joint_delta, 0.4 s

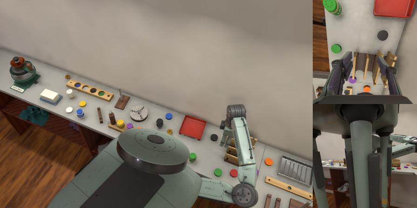R joints 78 106 -65 116 116 -104 -67, 596 -106 146, 0 1 -100, 93 37 0, 63. Torso joints 617. Base. Camera -181 -299 1405, 46 39 -80, 64 -77 -1

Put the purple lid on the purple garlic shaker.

R584499467422461494329500 B500500500
